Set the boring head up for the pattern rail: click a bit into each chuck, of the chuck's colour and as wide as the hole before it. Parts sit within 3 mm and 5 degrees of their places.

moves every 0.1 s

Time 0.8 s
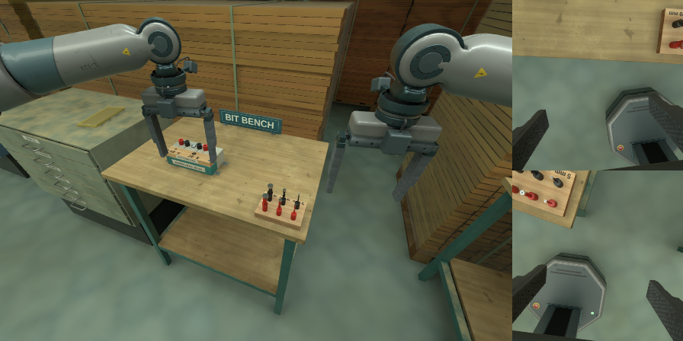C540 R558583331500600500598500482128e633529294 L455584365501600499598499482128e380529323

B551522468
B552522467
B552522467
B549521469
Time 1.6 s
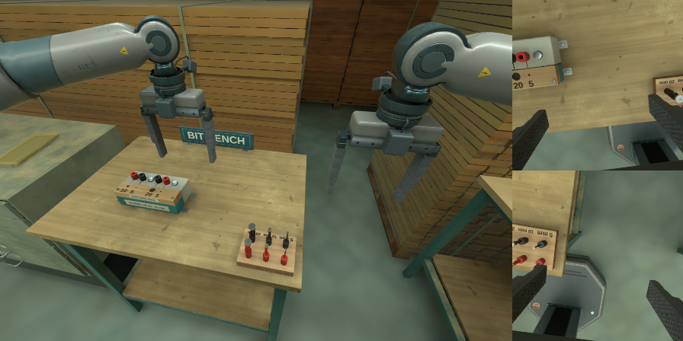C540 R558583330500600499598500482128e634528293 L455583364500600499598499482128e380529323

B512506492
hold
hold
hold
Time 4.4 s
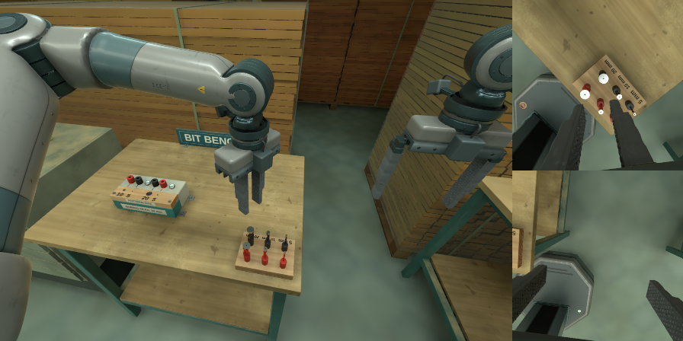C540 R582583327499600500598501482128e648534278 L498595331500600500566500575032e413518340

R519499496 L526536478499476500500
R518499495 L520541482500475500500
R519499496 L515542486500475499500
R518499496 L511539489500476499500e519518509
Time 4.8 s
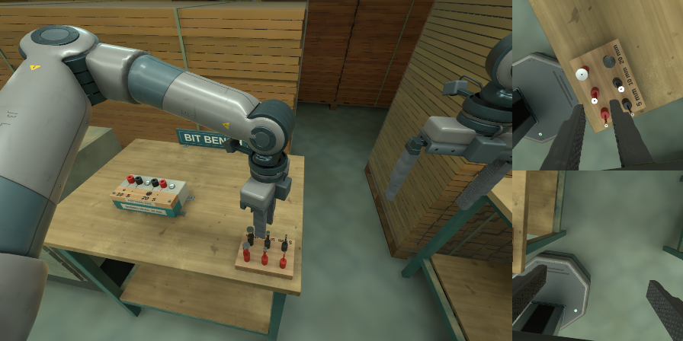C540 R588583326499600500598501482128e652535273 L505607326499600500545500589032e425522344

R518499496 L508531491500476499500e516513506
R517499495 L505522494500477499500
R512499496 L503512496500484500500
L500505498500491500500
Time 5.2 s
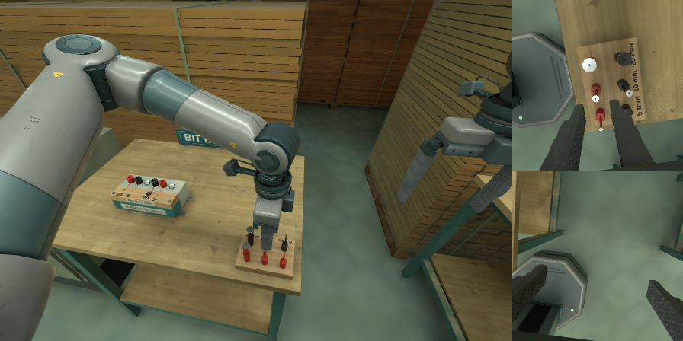C540 R594583324499600500598501482128e654536268 L508616324500600500520500598032e429525346

R501499499 L499501499
hold
hold
hold
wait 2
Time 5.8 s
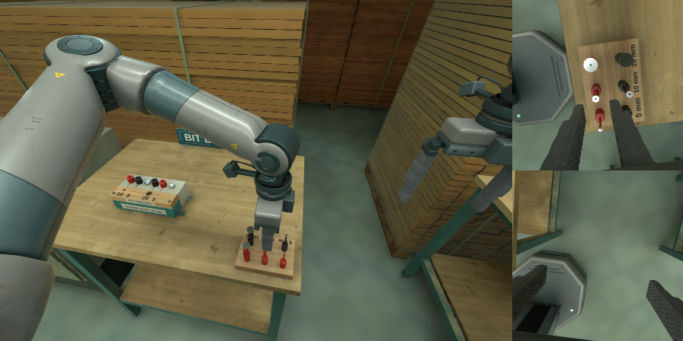C540 R595583324500600500598500482128e655536268 L508616324499600500517500598032e430525346

R497498498 L498498498
R497497498
hold
hold
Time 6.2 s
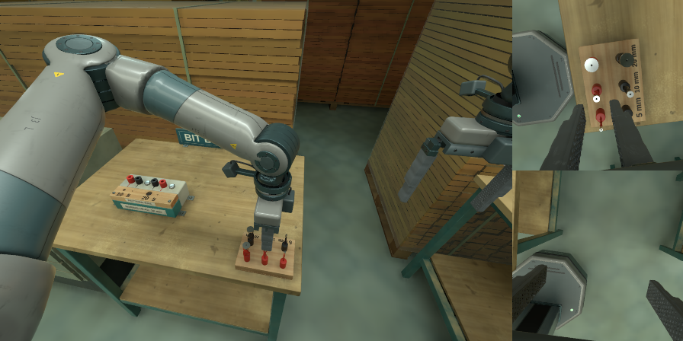C540 R594582324500600500598500482128e654536268 L507616323499600500518500598032e429525346

R499499499
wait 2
L497508499
L495518499
L495533499500500499500
L496543499
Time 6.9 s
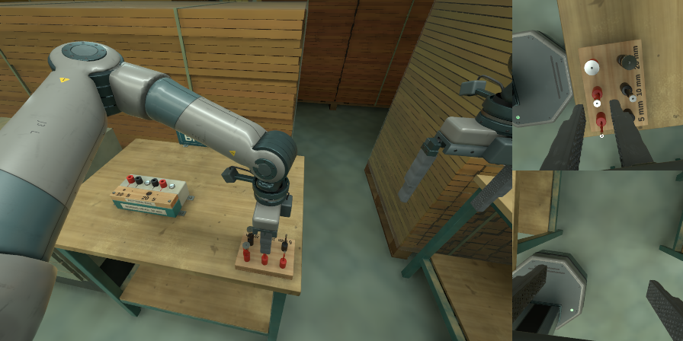C540 R594582324500600500598500482128e654536268 L507621323500600500518500598032e429529347

L497549499e503534508
L498549499e505533507
L499540499
L499530499
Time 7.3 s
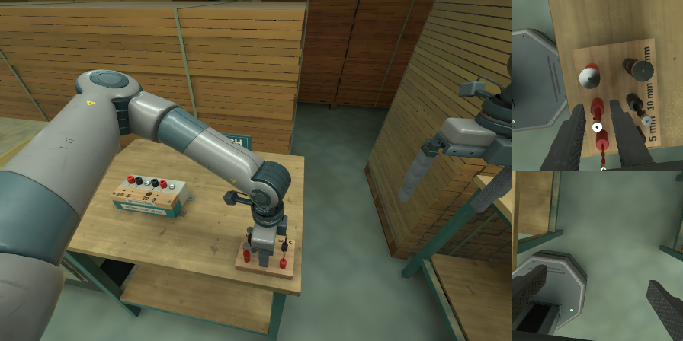C540 R594583324500600500598500482128e655536268 L506636323500600499517501598032e431540349

L499516499
L499507499
hold
L499500499501501500468
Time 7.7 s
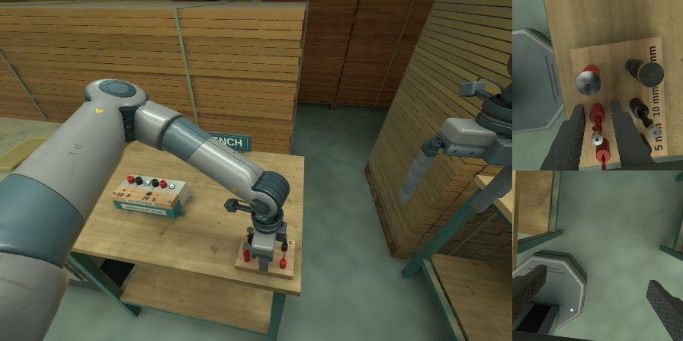C540 R594583324500600500598500482128e655536268 L506642323500600500518500598032e432544349

hold
hold
hold
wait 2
L499487499
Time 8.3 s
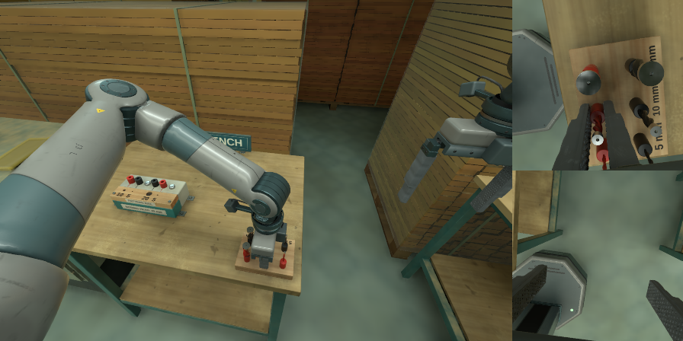C540 R594583324500600500598500482128e654536268 L506642323500600500519500598017e432543349

L499474499
L499456500
L498444500e488461493
L494438502e483457490
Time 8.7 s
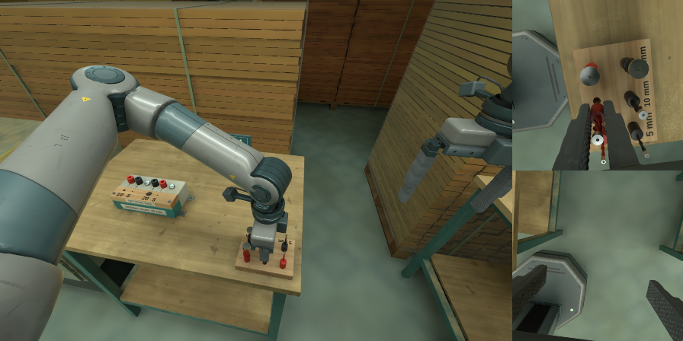C540 R594583324500600500598500482128e655536268 L506633323500600501518499598017e430535348

L488439505e477461488
L474448513e463469485
L461459521e448482484
L448472528e437492481
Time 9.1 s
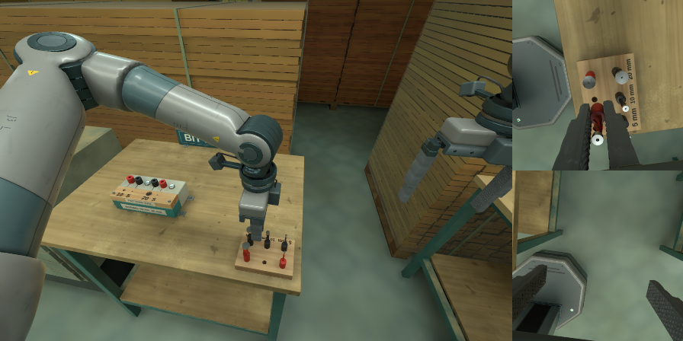C540 R594583324499600500598501482128e654536268 L499612328500600501519499598017e418523343

L442483532e434500479
L440491533e436507478
L440496533e439510476
L440497534e443512475
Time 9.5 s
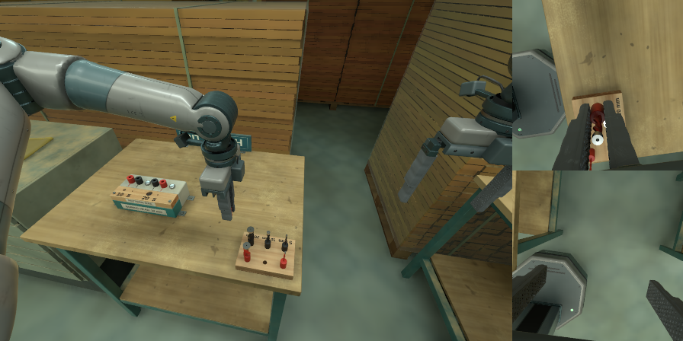C540 R594583324500600500598500482128e655536268 L480608339501600500519500598017e396525335

L439498534e447513473
L439498534e452513473
L439499534e457513473
L440499534e462513474
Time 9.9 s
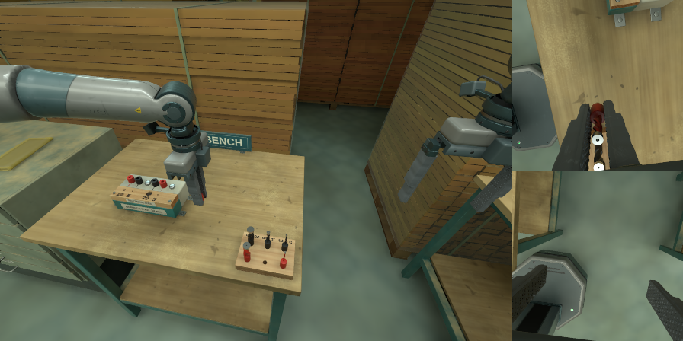C540 R594583324500600500598500482128e655536268 L463607349501600500519500598017e379529326

L440499534e466513475
L440499534e471512477
L440498534e475511479
L440498534500499500500e478511481
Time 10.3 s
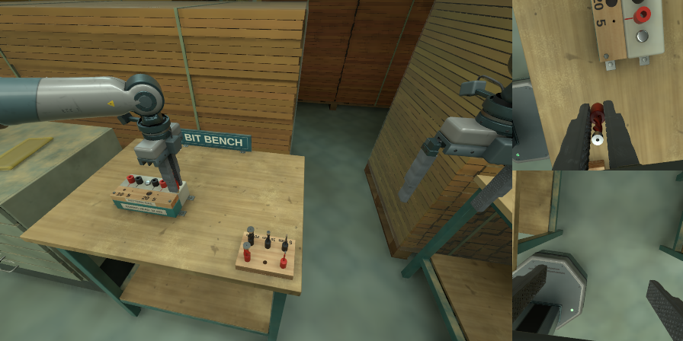C540 R594582324500600500598500482128e655536268 L440607363501600500519500598017e367533317

L440498533e483508484
L440499533
L440498534501500501500
L440498534
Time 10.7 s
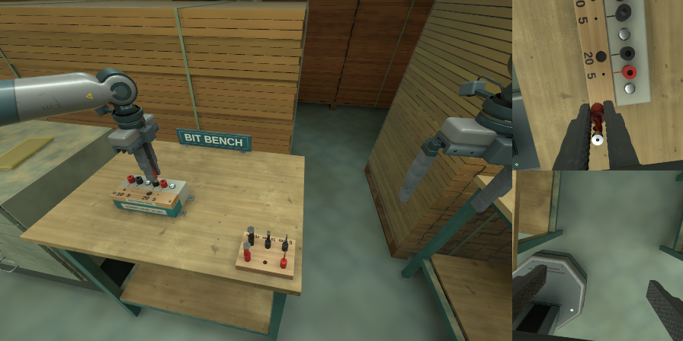C540 R594583324500600500598500482128e655536268 L420607374501600500518500598017e361536311

L440499534
L441501534
L441503534e503503505
L445509532
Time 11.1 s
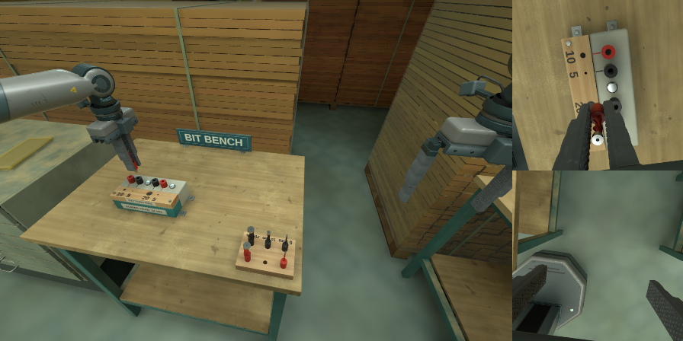C540 R594582324500600500598500482128e655536268 L399608386501600500518500598017e360539310

L451514528
L466520519
L481521511
L494515504
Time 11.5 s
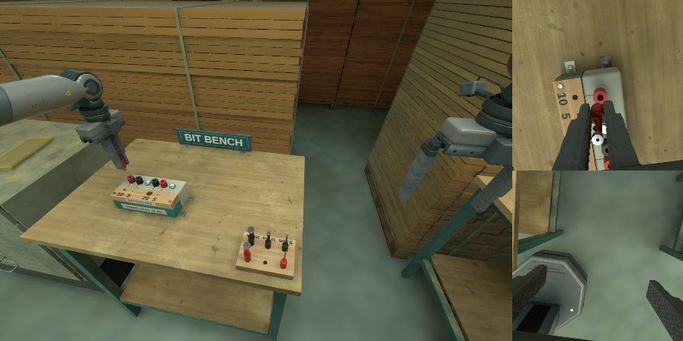C540 R594583324500600500598500482128e655536268 L386613393501600500518500598017e361541312

L499507501
hold
L501499499500500500500
hold
hold
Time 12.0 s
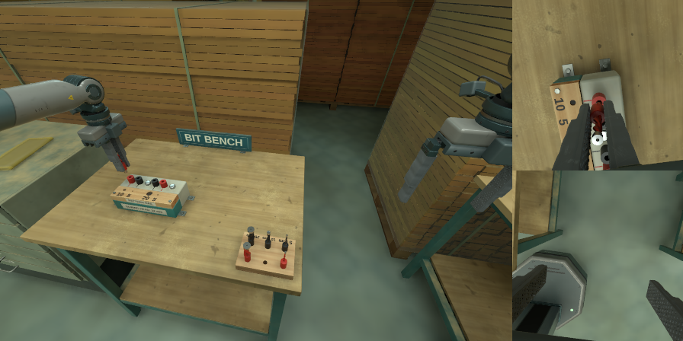C540 R594583324500600500598500482128e655536268 L385616394500600500518500598017e361542312

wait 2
L502498499
hold
L502498499
hold
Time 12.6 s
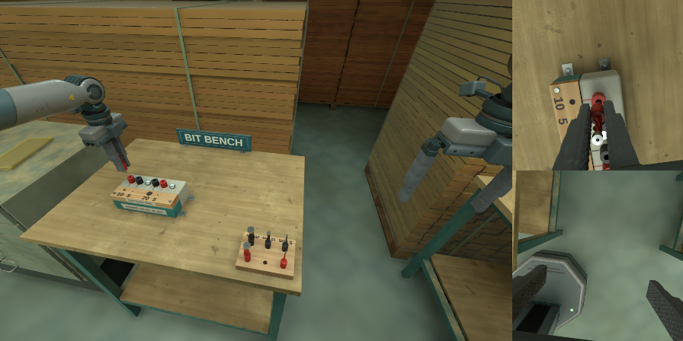C540 R594583324500600500598500482128e655536268 L385616394500600500518500598017e361542312

hold
L503503499
L504509499
L504512499
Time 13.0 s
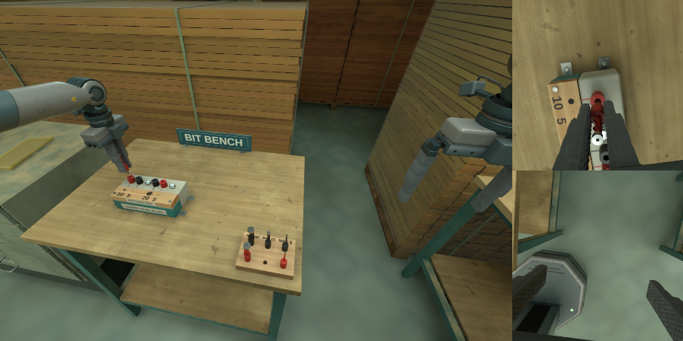C540 R594583324500600500598500482128e655536268 L386617394500600500518500598017e361542313

L502513499
L501512499
L500511499
L500510499
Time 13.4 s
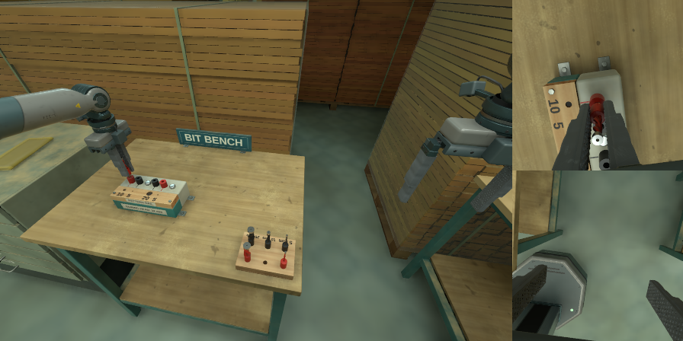C540 R594583324500600500598500482128e655536268 L386622394500600500518500598017e362544313

L500509499
L501509499
L501509499
L501509499
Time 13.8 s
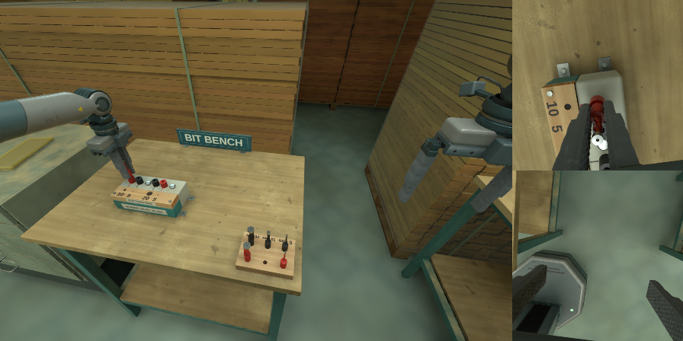C540 R594583324500600500598500482128e655536269 L386625395500600500518500598017e362545314

L501510499
L501510499
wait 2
L501503499
L501500499
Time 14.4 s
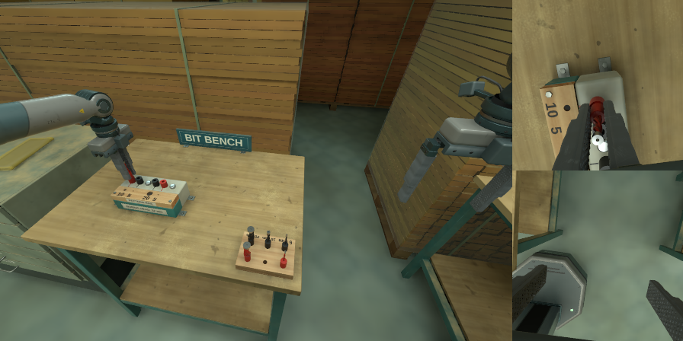C540 R594583325500600500598500482128e655536269 L386626395500600500518500598017e362546314

L501498499
L501497499
L501496499
hold
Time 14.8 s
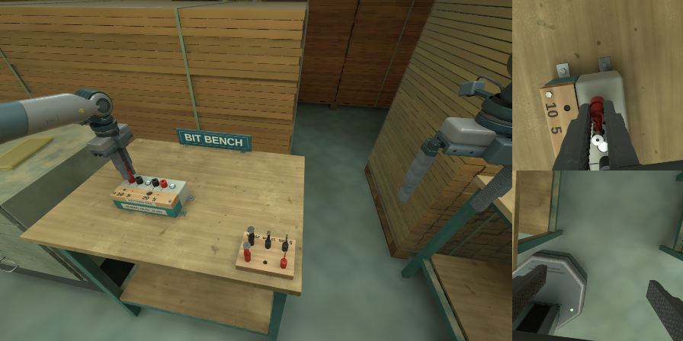C540 R594583324500600500598500482128e655536268 L386626394500600500518500598017e362546313

hold
L501496499500500500515
hold
hold
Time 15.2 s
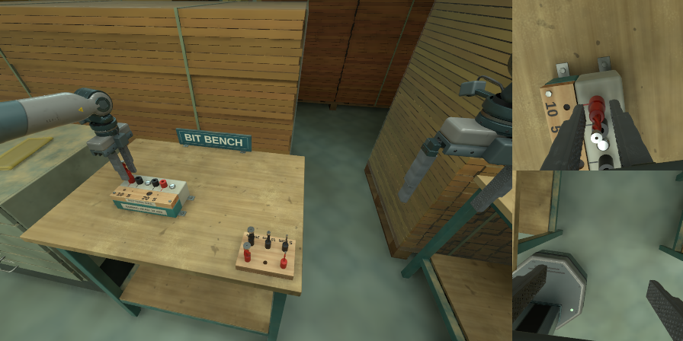C540 R594582324500600500598500482128e655536268 L387625394500600500518500598032e362545313

hold
L500498499
L500487499e502494501
L500473499e502488500
L501456499e502481498
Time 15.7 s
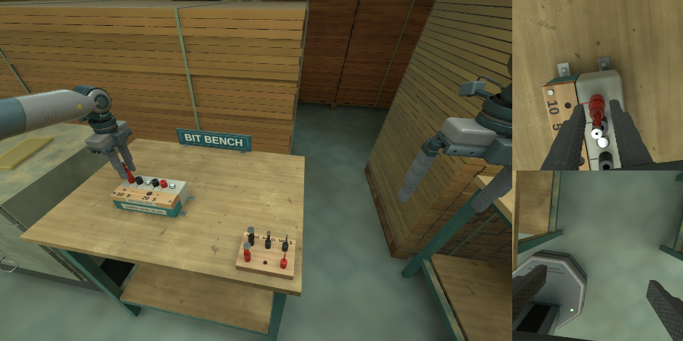C540 R594583324500600500598500482128e655536268 L387622394500600500518500598032e362544313

L502445497
L507447495
L516456491500500500500
L533470484
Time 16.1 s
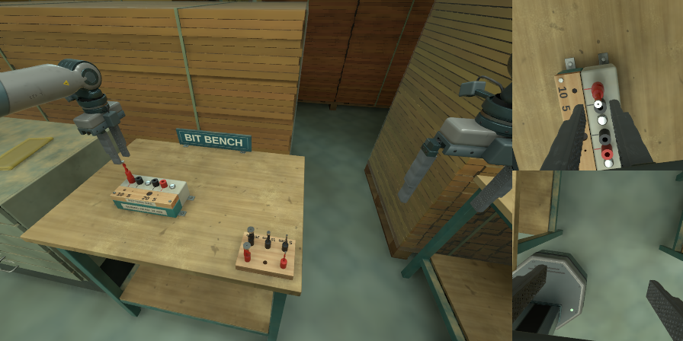C540 R594583324500600500598500482128e655536268 L388605394500600500518500598032e362537312

L549481477
L560491471
L565496469e507493506
L566500469e511492510
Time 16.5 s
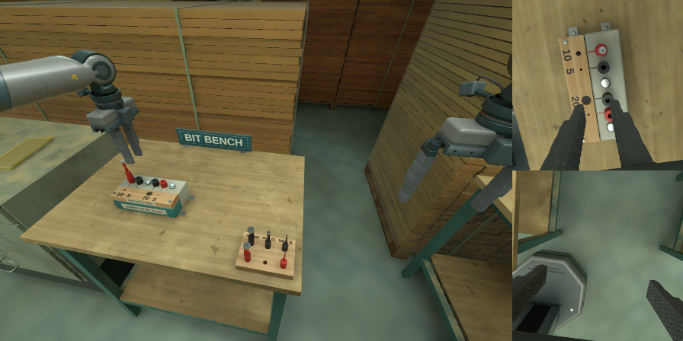C540 R594583324500600500598500482128e655536268 L406600386500600501518500598032e362535312

L566502468e514492513
L567503468e517492516
L567503468e521491519
L567503469
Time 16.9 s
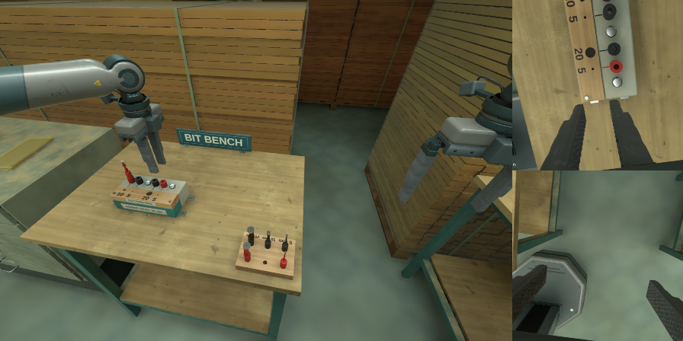C540 R594583324500600500598500482128e655536268 L426601377500600500518500598032e367532316

L566503469
L567503469
L567503468e535490526
L566504468e540489527
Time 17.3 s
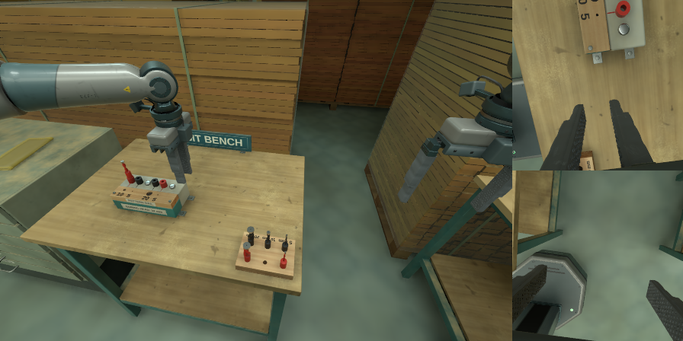C540 R594583324500600500598500482128e655536268 L451603365500600500518500598032e377529324

L566504468e543489527
L566503468e547490527
L566503468e551491527
L566503469e555492526
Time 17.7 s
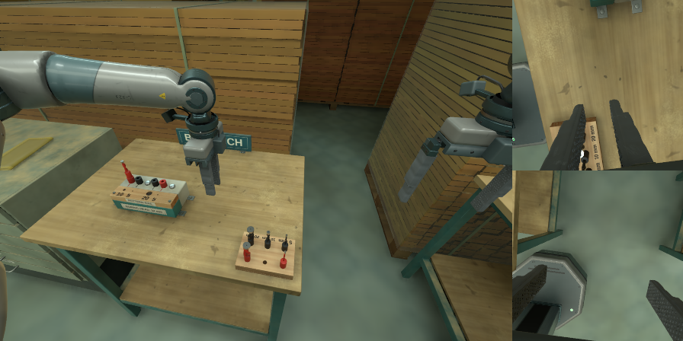C540 R594582324500600500598500482128e655536268 L474604355500600500518500598032e392524333

L565503469e558493524
L565503469e561494522
L565504469e564494519
L565507469
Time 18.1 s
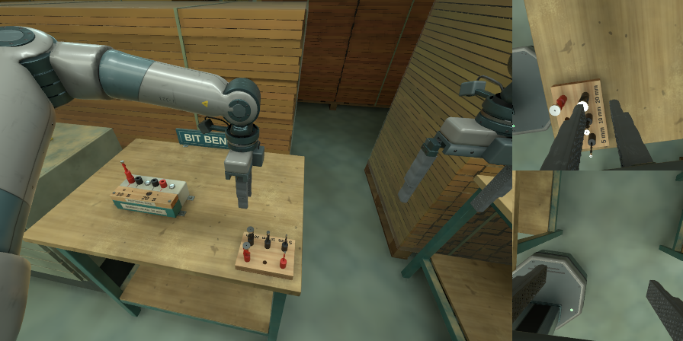C540 R594583324500600500598500482128e655536268 L496605345500600500518500598032e413522341

L564511470
L559518472
L551526475
L535530482
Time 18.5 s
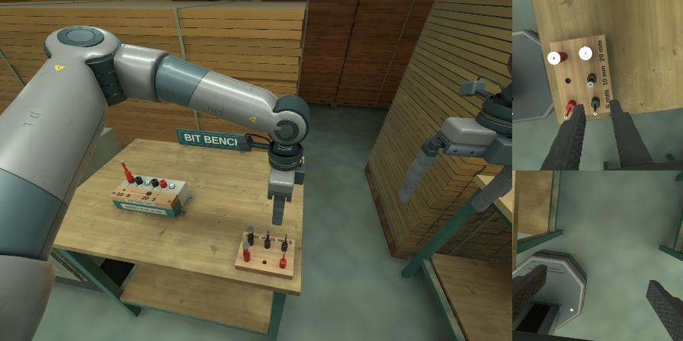C540 R594583324500600500598500482128e654536268 L516611336500600500518500598032e434523345

L518529490
L506519496
hold
L499502499
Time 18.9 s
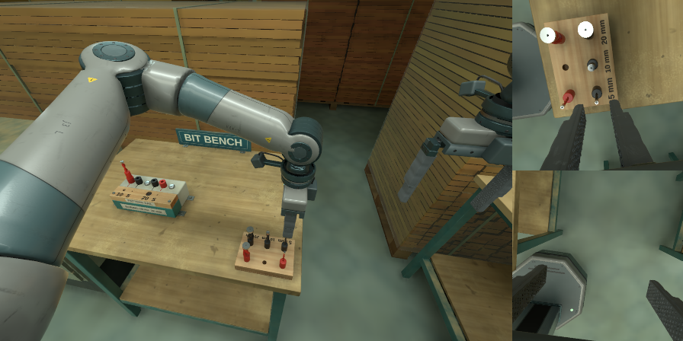C540 R594583324500600500598500482128e654536268 L521618333500600500518500598032e440528347

hold
hold
hold
hold
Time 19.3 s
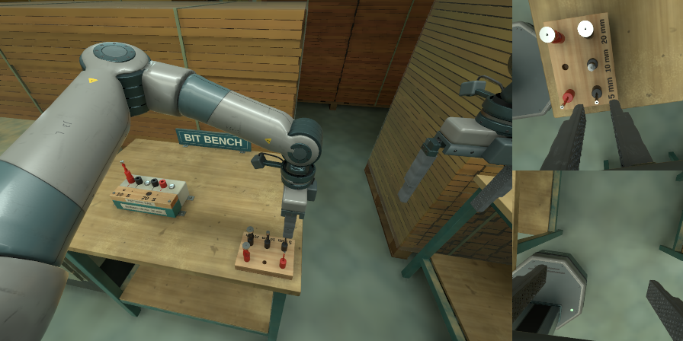C540 R594583324500600500598500482128e654536268 L521619333500600500518500598032e441528347

L497500499
hold
L497500499
hold
hold
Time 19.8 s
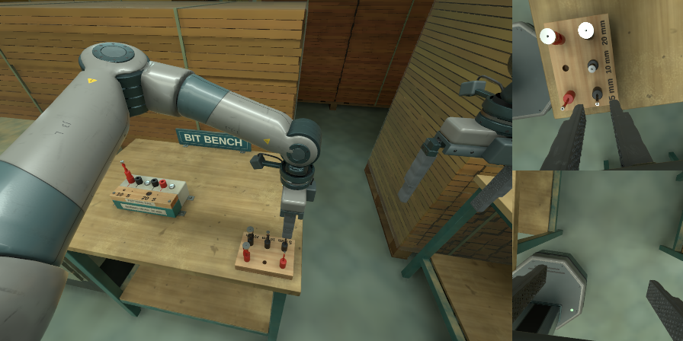C540 R594583324500600500598500482128e654536268 L521619333500600500518500598032e440528347

hold
L499507499e502503501
L499516499
L499529499
L499539499
